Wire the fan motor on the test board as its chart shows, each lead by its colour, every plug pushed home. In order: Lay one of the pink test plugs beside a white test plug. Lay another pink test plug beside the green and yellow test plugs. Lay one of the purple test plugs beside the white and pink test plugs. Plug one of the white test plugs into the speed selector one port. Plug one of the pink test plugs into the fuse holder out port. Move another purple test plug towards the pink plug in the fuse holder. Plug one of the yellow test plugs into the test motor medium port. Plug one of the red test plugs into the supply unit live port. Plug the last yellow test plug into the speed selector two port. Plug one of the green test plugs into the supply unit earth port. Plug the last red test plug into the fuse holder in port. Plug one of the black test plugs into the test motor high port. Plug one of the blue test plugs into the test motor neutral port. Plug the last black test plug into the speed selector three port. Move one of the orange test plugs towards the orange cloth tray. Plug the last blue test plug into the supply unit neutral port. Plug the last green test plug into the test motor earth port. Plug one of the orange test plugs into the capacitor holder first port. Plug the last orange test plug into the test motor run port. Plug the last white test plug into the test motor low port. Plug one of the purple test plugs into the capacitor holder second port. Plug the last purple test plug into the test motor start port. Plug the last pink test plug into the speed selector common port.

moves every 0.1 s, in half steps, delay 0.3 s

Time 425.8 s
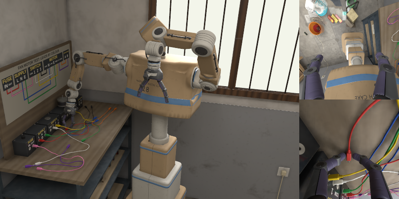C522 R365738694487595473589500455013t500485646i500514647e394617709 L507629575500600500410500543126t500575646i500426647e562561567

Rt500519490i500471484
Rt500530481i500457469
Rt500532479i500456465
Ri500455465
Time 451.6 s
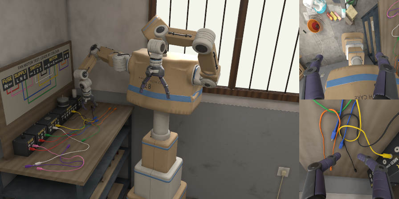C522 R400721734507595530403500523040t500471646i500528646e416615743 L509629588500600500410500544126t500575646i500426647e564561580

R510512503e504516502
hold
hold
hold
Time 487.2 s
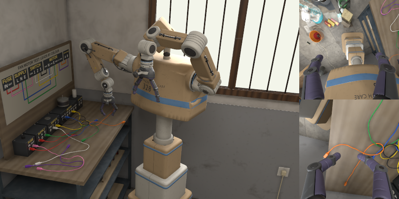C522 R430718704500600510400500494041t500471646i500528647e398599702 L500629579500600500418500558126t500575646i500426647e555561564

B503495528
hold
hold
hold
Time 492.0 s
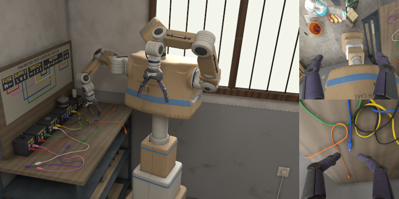C522 R409726725515596525414500551041t500471646i500528647e423622736 L507629576500600500410500544126t500575646i500426647e561561568

R502514504t500504500i500495500
R500530504502502500500
R500538504t500504500i500495500
R500538504500502502500t500504500i500495500
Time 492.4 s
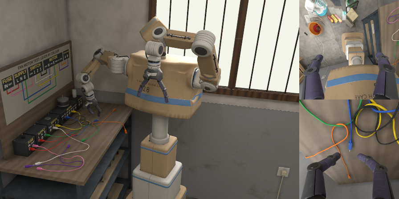C522 R409727725515596525414500551039t500472646i500528647e422622736 L507629576500600500410500544126t500575646i500426647e561561568

R500530502t500504500i500495500e502526498
R502522500t500504500i500495500e506530499
R504514500t500504500i500495500e508522501
R504506500t500504500i500495500e508516501
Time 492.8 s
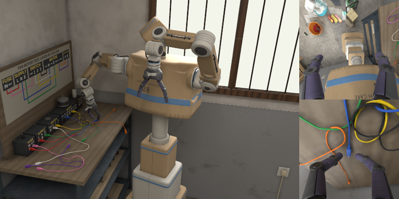C522 R408736726515596525415500553027t500478646i500521647e420628734 L507629576500600500410500544126t500575646i500426647e561561568

Rt500504500i500495500
Rt500504500i500495500
R502500500t500504500i500495500
Rt500504500i500495500
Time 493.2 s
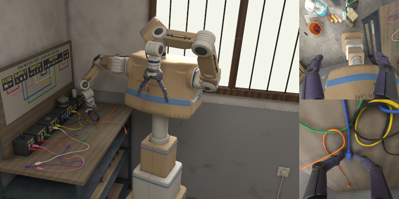C522 R408738726515596525415499553017t500482645i500516647e422631734 L507629576500600500410500544126t500575646i500426647e561561568

Rt500504500i500495500
Rt500501500i500495500
Rt500511495i500482491
Rt500523487i500465478
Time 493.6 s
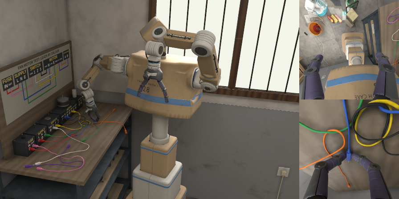C522 R408738726515596525415499552010t500486646i500513647e422631734 L507629576500600500410500544126t500575646i500426647e561561568

Rt500532479i500456465
R502494500i500457466
R502470500498500500500t500531481
R502444498498498498500t500526486i500462474
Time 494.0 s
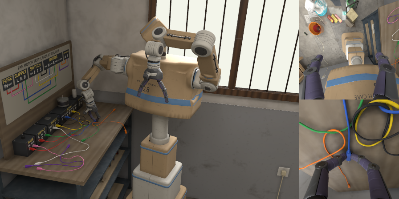C522 R408738726515596525415500552005t500488644i500510646e422632734 L507629576500600500410500544126t500575646i500426647e561561569

R494422485500484498500t500520490i500468481
R480414466502468500500t500521489i500467479e461430486
R465438438502452500500t500525486i500463475e430440458 Le494500503
R455472417500442498500t500528484i500460471e414472436
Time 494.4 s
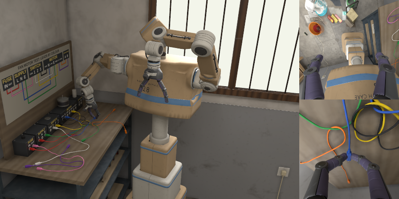C522 R407728724515596525412501548005t500488644i500510646e422624736 L507629576500600500410500544126t500575646i500426647e561561568

R450490410500438500500t500531481i500456466e415494428
R450496408502436500500t500529483i500459470e429512428
R450496408502436500500t500523487i500465477
R449496412500440502500t500517491i500472484
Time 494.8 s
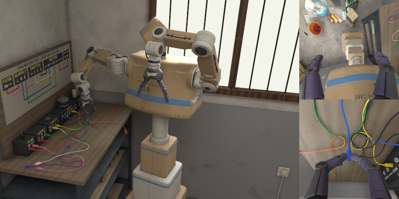C522 R397720708503595530400500509005t500489644i500510646e406616724 L507629576500600500410500544126t500575646i500426647e561561569

R449496412500438502500t500513494i500478489
R447496412500436502500
R449496416502438502500
R449496414500438502500
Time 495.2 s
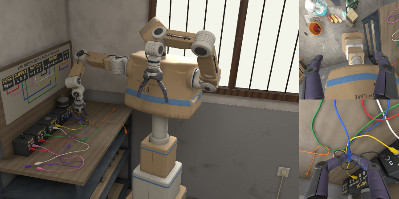C522 R384720688488595528408500461006t500488645i500510646e394620709 L507629576500600500410500544126t500575646i500426647e561561568

R449496412500438502500
R449496414500438502500
R447496412500438502500
R447498416500440502500t500518491i500473485
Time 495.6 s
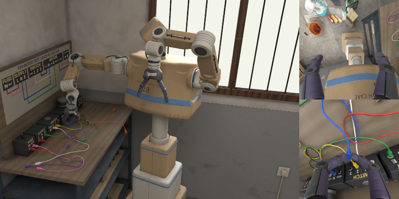C522 R372720668476595520436500424006t500488645i500510646e388622697 L507629576500600500410500544126t500575646i500426647e561561568

R443510419500452502500t500521489i500469481e488506446
R439526429500470502500t500524487i500465477e489512438
R452538459498486502500t500527484i500461473e494516449
R469544489t500530482i500458469
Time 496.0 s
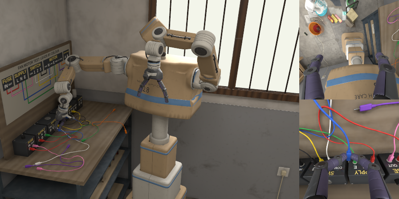C522 R359721649469595509473500404006t500488645i500510646e386623686 L507629576500600500410500544126t500575646i500426647e561561569

R486526502t500531481i500456466
R499506506
R504498504500500502500t500528483i500458469
Rt500523487i500465477
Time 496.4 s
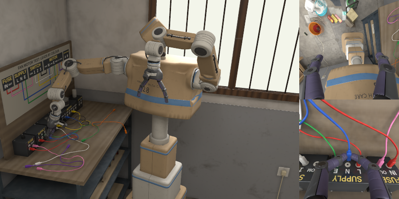C522 R351729643469595506479500402005t500489644i500510646e385627678 L507629576500600500410500544126t500575646i500426647e561561569

Rt500517492i500472484
Rt500513495i500478489
Rt500513494
Rt500514494
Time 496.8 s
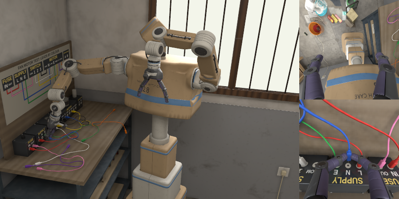C522 R351730643468594506479500402006t500488645i500510646e385627678 L507629576500600500410500544126t500575646i500426647e561561569

hold
hold
hold
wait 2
R491496505500500496500
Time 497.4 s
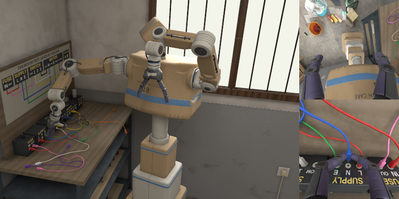C522 R351730643468594506479500402006t500487645i500510646e385627678 L507629576500600500410500544126t500575646i500426647e561561569

R479494508499502494500
R473494507498502496500
R475496507500500498500
R485496504
R489496505t500517492i500476487
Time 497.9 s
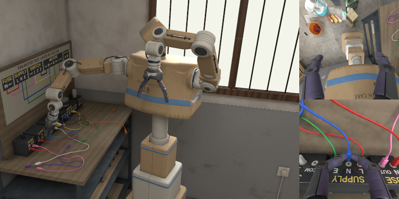C522 R347729644471595506478500402006t500487645i500510646e385627678 L507629576500600500410500544126t500575646i500426647e561561569

R491498505t500520490i500471484
R491498505t500523487i500467479
R489500507t500526485i500463475
R485500506t500528483i500460471
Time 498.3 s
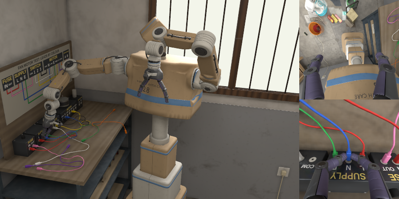C522 R345729645472596506479500402006t500488645i500510646e385627677 L507629576500600500410500544126t500575646i500426647e561561569

R483500508t500531480i500456466
R483500508
R485500508t500530481
hold
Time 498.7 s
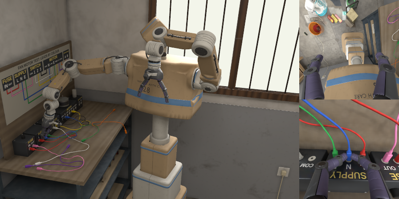C522 R343730645472596506479500402005t500489644i500510645e385627677 L507629576500600500410500544126t500575646i500426647e561561569

hold
hold
R498498504
R508496501
R508496501
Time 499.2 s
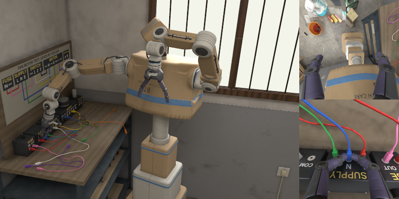C522 R343730645472596506479500402005t500489644i500510645e385627676 L508629576500600500410500544126t500575646i500426647e561561569

hold
R506494501
hold
Rt500522488i500466479
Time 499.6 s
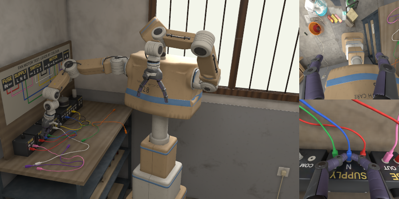C522 R343730645471596506479500402005t500489644i500510646e385627677 L506629576500600500410500544126t500575646i500426647e561561569

Rt500508497i500487495
Rt500499500i500501500
Rt500497500i500503500
Rt500496499i500504499
Rt500484500i500516499
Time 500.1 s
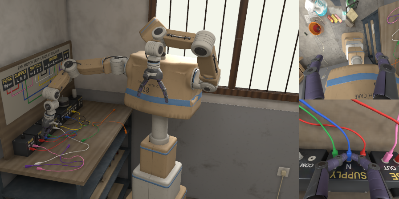C522 R344729645471596506479500402007t500488645i500511646e385627677 L507629576500600500410500544126t500575646i500426647e562561569

Rt500486501i500519500
Ri500521501
Rt500490502i500521502
Rt500489503i500521503
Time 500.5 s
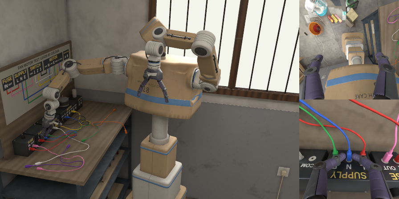C522 R344729645471596506479500402020t500480644i500516644e385627678 L507629576500600500410500544126t500575646i500426647e562561569

Rt500489503i500521503
Rt500488503i500522504
Rt500487503i500524504
Rt500486503i500525504
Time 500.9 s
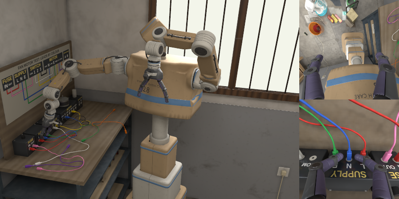C522 R344729645471596506479500402028t500477644i500521643e385627678 L507629576500600500410500544126t500575646i500426647e561561569

R504498500t500485503i500527504
R514480500t500484503i500528505
R530460499500498500500t500484502i500529504
R560450501500492500500t500486501i500524502
R583450509500484500500t500500499i500499500
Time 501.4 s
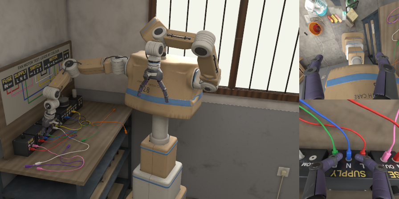C522 R344728645471596506478500402032t500475646i500524645e385626679 L507629576500600500410500544126t500575646i500426647e561561569

R597468519500462500500t500509499i500484499
R598490523500444500500t500510499i500481498
R598500527502436498500
R596502527502434498500i500493499
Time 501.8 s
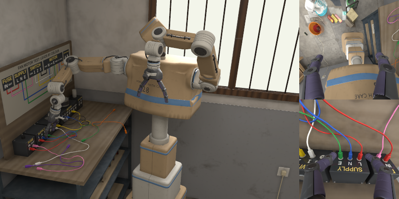C522 R358718646470595503489499401066t500463647i500545648e387622691 L507629576500600500410500544126t500575646i500426647e562561569

R598504527500432498500t500501500i500497500
R596504527500434500500t500501500
R594506526500434500500e534494558
R590510524498436498500e533492550
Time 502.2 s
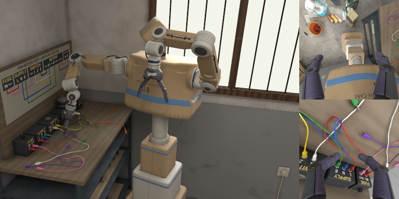C522 R379719651472596490537501407042t500471646i500529647e392620705 L507629576500600500410500544126t500575646i500426647e561561569

R569524516498452498500
R539532512500474498500
R517522506500488500500
hold
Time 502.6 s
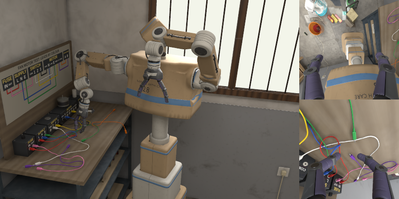C522 R399722656480596478575500434040t500471646i500528647e397619714 L507629576500600500410500544126t500575646i500426647e561561569

hold
hold
R502514502t500505500i500495500e488502481
R500532502e480508466
